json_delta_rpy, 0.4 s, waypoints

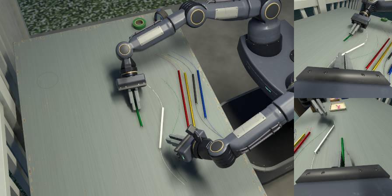R 739 -61 15, 18 82 -54, 98 -21 0, 8. L 704 153 68, 34 -78 -53, -92 -40 0, 8. Camera 1057 714 1196, -25 -54 -80, -90 44 -2

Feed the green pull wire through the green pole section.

{"right": {"position": {"x": -1.6, "y": -4.5, "z": 18.8}, "rotation": {"roll": -0.1, "pitch": 0.0, "yaw": -0.1}}, "left": {"position": {"x": -7.8, "y": -14.8, "z": -2.7}, "rotation": {"roll": 3.7, "pitch": 1.3, "yaw": -1.0}, "grip": 0.08}}
